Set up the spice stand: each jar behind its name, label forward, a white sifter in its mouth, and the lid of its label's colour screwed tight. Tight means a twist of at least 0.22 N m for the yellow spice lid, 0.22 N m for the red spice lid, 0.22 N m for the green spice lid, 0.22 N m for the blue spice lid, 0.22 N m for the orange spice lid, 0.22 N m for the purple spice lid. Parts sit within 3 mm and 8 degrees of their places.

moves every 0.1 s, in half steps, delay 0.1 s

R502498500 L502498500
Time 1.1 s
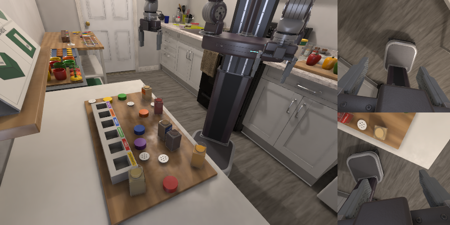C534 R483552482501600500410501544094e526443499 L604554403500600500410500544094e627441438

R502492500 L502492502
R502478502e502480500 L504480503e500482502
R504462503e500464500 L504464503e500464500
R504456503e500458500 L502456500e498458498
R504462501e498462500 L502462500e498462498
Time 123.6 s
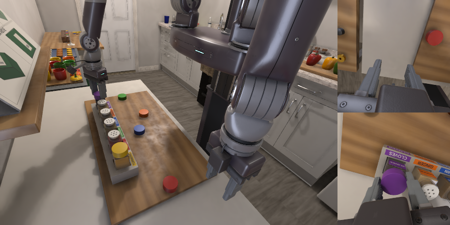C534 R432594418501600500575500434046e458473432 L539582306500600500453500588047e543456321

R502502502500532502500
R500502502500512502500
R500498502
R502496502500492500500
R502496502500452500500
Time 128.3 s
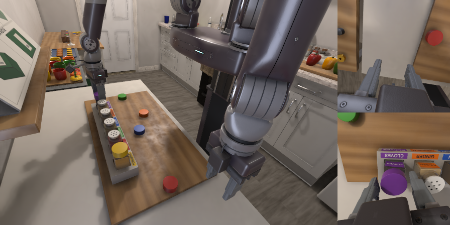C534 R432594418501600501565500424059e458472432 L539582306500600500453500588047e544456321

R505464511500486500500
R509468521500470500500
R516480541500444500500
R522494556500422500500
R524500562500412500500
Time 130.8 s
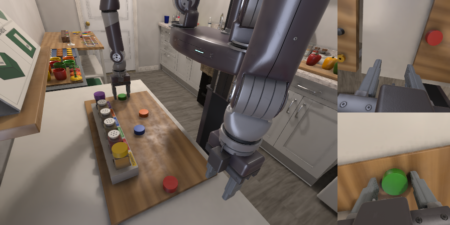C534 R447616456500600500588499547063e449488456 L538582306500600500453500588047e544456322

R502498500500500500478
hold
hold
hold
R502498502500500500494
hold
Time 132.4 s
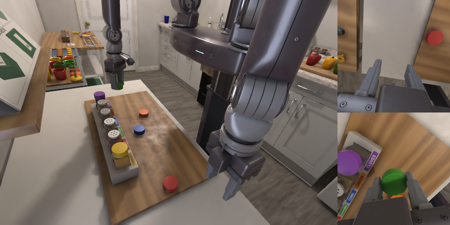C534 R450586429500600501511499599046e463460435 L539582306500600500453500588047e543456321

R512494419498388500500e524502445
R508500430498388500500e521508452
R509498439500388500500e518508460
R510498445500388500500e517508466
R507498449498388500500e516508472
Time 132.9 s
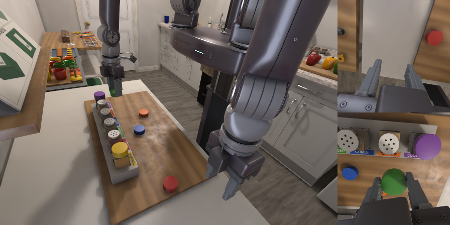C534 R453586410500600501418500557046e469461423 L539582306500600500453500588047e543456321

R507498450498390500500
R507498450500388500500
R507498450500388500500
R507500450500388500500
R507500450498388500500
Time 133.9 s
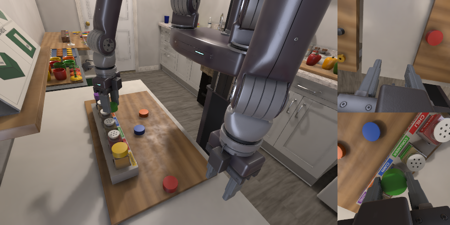C534 R456586381501600501494501400046e477468408 L539582306500600500453500588047e544456322

R507498452498394500500
R508498457498402500500
R504498468498426500500
R503498482498458500500
R503498494500482500500
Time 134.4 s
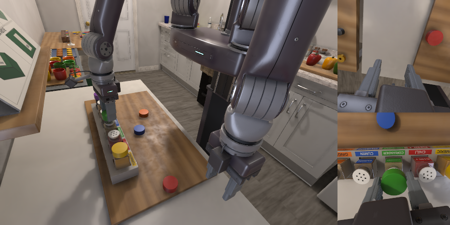C534 R458586371501600501565500424046e480471404 L539582306500600500453500588047e544456322

hold
hold
R497512506
R495526509
R495530507498500502500
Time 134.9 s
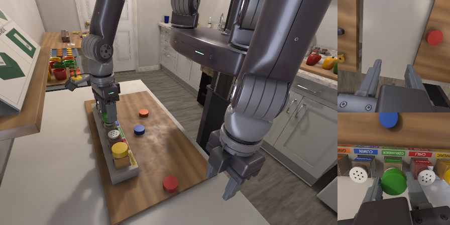C534 R457589371501600501567500425046e479474404 L539582306500600500453500588047e544456322

R499530504
R502520502
R502508502
hold
hold
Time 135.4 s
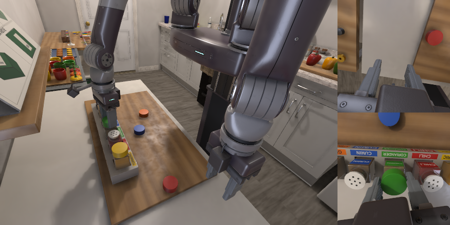C534 R457593371500600500567500425046e478477403 L539582306500600500453500588047e544456322

hold
R502502502500532500500
R502502502500566500500
R502502502500592500500
R502502502498608500500
R502502502498616500500
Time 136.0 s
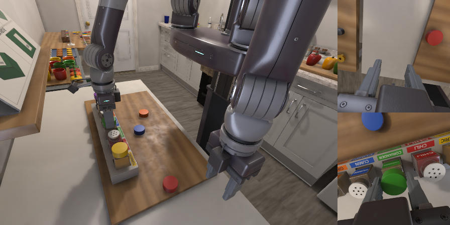C534 R457593371500600501520501402046e479477403 L539582306500600500453500588047e543456322

R502502502500620500500
R502502502500620500500
R502502502498620500500
R500502502498618500500
R500502502498618500500
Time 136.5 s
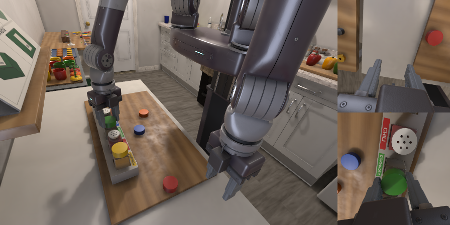C534 R457593371500600501421500439046e479478403 L539582306500600500453500588047e544456322

R500502502498618500500
R500502502500620500500
R500502502500620500500
R502502502500618500500
R500502502498618500500
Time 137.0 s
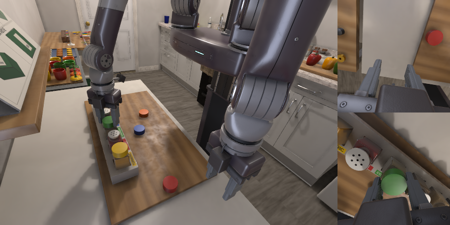C534 R457593371500600501410500544046e478478403 L539582306500600500453500588047e543456322

R500502502498620500500
R502502502500620500500
R502502502500620500500
R501502504500620500500
R501502504498618500500
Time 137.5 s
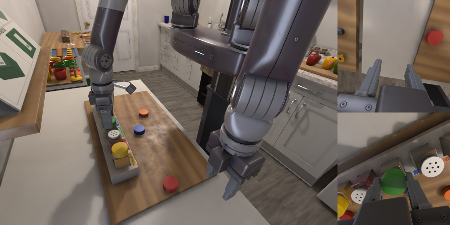C534 R457594371501600501500499600046e478478403 L539582306500600500453500588047e543456322

R501502504498618500500
R502502502500618500500
R502502502500620500500
R501502504500620500500
R501502504498620500500
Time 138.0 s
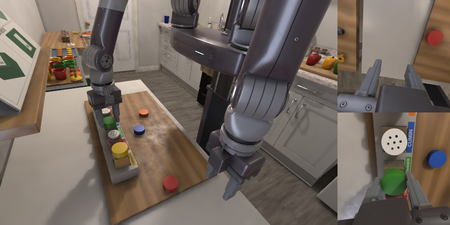C534 R457594371500600501590499544046e478478403 L539582306500600500453500588047e543456322

R502502502500614500500
R502502502500592500500
R501502504500562500511
R501502504500532500500
hold
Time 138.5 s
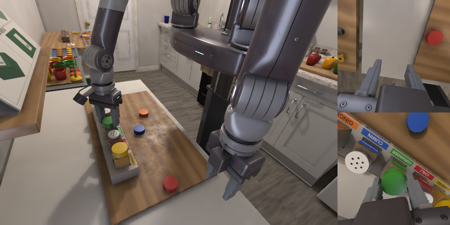C534 R457594371501600501594500465057e478479403 L539582306500600500453500588047e543456322

hold
R502496502500494500500
R502496502500454500500
R500496500500412500500
R500496500500390500500
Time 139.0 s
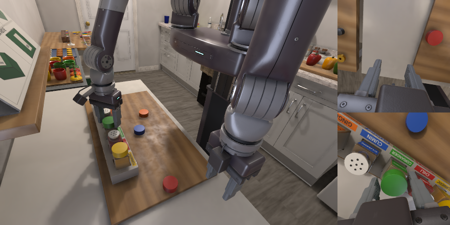C534 R457594371500600501599500486057e479478403 L539582306500600500453500588047e544456322

R500498502498384500500
R501498504498384500500
R501498504500384500500
R500498502500384500500
R500498502500382500500
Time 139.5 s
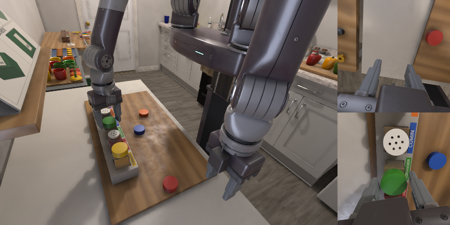C534 R457594371500600501558499581057e478478403 L539582306500600500453500588047e544456322

R500498502500382500500
R502498502500386500500
R502498502500396500500
R502498502500410500500
R502500502500432500500
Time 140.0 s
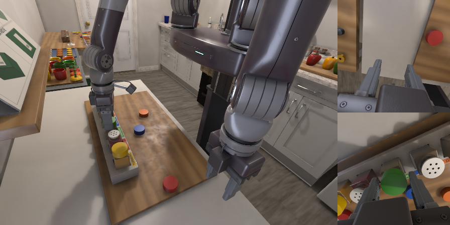C534 R457594371501600501459500591057e479478403 L539582306500600500453500588047e544456322

R500500502500452500480
R500498502500476500500
hold
hold
R501498504500506500500
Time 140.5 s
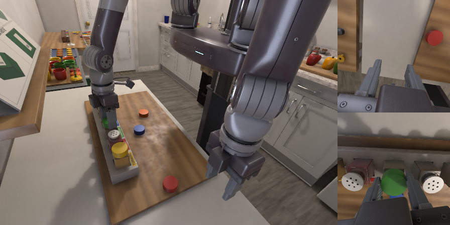C534 R457594371501600501434500575046e479479403 L539582306500600500453500588047e544456322

R501498504500542500500
R502500502500582500500
R500500502500604500500
R499500504500612500500
R499500504500616502500
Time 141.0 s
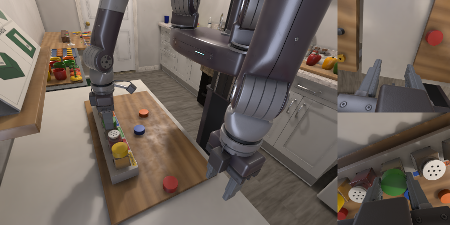C534 R457594371501600501490499600046e478479403 L539582306500600500453500588047e544456322

R502500502500618502500
R502500502500618500500
R500500502498616500500
R500500502500616500500
R500500502500614500500
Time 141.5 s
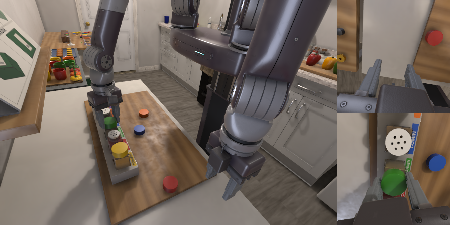C534 R457594371501600501585499553046e478479403 L539582306500600500453500588047e544456322

R500500502500604502500
R500500502498592502500e499496496
R500500502498574502500
R500500502500558500500
R499498504500534500500
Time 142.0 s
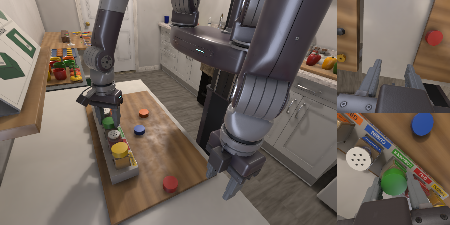C534 R457595371501600501595500468047e478479403 L539582306500600500452500588047e543456321

hold
hold
R500498502500502500513
hold
hold
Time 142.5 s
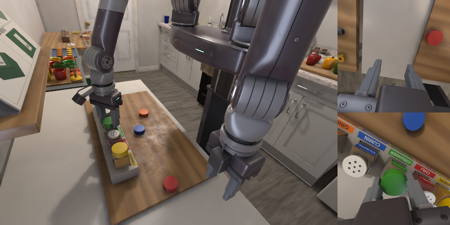C534 R457594371501600500593500463059e478478403 L539582306500600500453500588047e543456321

hold
hold
hold
R500484502
R501470504500498500504
R503466507500486500500
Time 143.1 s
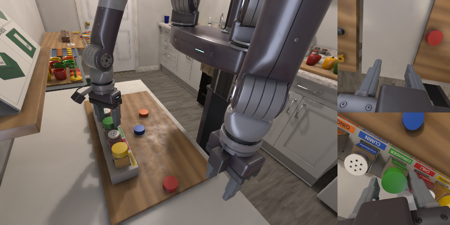C534 R457591371500600500593500463059e479476403 L538582306500600500453500588047e543456321

R509468507500468500500
R515478510500440500500
R520492517500414500500
R523498519500402500500
R523498519500396500500
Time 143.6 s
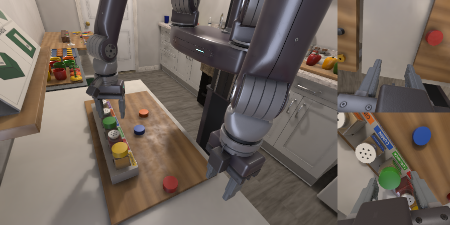C534 R461587374500600500597500525063e481470405 L539582306500600500453500588047e543456321

R523498519500394500500
R523500519500394500500
R523500519500394500500
R523498519500394500500
R525498520500394500500
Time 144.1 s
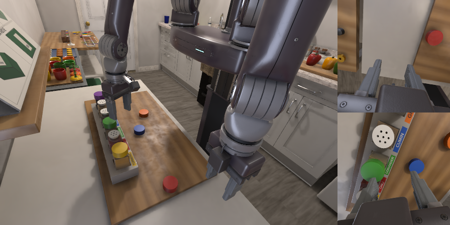C534 R467587379500600500531500595063e483467405 L539582306500600500453500588047e543456321

R525498520502394500500
R523500519502394500500
R524500518500396500500
R523500519500396500500
R523506519500394500500
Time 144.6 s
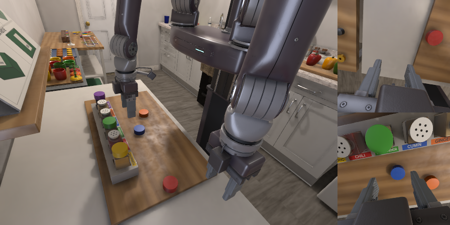C534 R474587384500600500429500571063e486465406 L539582306500600500453500588047e543456321

R523530519500394500500
R523554519502396500500
R522572517502400500500
R520580517500410500500
R514558512498438500500
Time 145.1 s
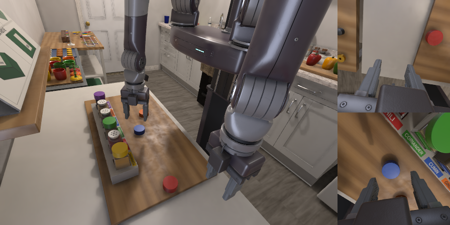C534 R479603388500600501400500494063e487477402 L539582306500600500453500588047e543456321

R509532507498464500500
R503512505
R503502505500496500500
hold
hold
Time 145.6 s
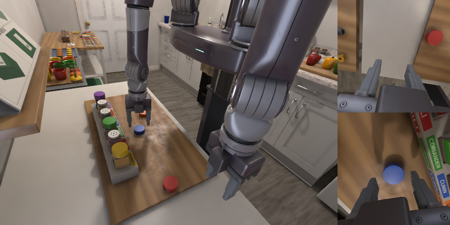C534 R481607388500600501403501477063e487481401 L539582306500600500453500588047e543456321

R500512502
R499528504
R499534504
R500532502
R500520502
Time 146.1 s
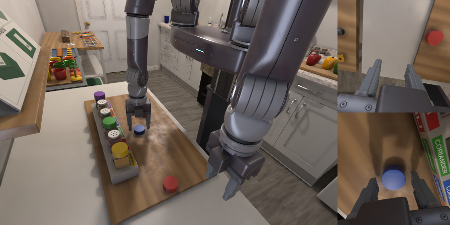C534 R481615389501600501403501477063e486488400 L538582306500600500453500588047e543456321

R502510502
hold
hold
R500498502500500500478
hold
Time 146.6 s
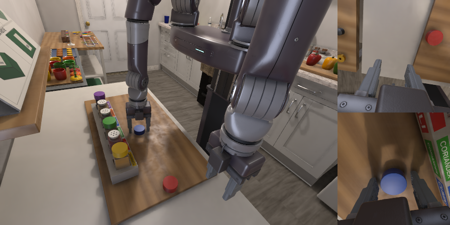C534 R481616389501600501403501477046e486489400 L539582306500600500453500588047e543456321

hold
hold
R502498502500500502494
hold
hold
hold
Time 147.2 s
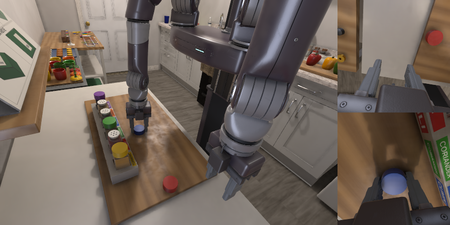C534 R481615389500600501403500477046e487489400 L539582306500600500453500588047e543456321

R499490504
R497476504500496500500
R488448502500480500500
R476420501500462500500
R464402501500440498500
